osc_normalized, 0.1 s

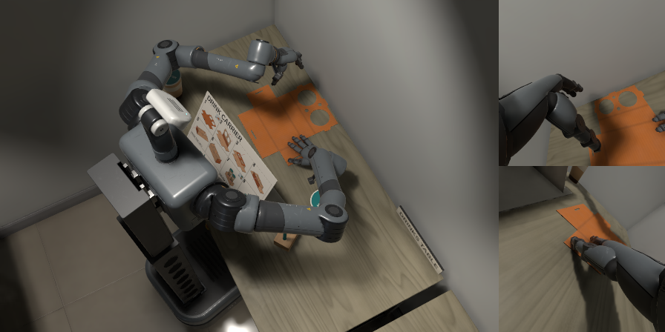R 512 -115 -22, 1 7 -100, 13 99 7, 48, tips 71 87 86, 34 146 93, 6 157 96, -22 147 93. L 597 108 259, 0 0 -100, -100 0 0, 96, tips 17 13 122, 29 -106 123, 6 -107 125, -18 -107 121. Base. Camera -148 -685 1792, 24 35 -90, 77 -64 -4

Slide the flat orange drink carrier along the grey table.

[0.001, -0.004, -0.029, 0.000, 0.000, 0.000, 0.01, 0.000, 0.000, 0.000, 0.000, 0.000, 0.000, 0.000, 0.000, 0.000, 0.000, 0.000, 0.000, 0.000, 0.000, 0.000, 0.000, 0.000, 0.000, -1.00, 0.000, 0.000, 0.000, 0.000, 0.000, 0.000, 0.000, 0.000, 0.000, 0.000, 0.000, 0.000, 0.000, 0.000, 0.000]
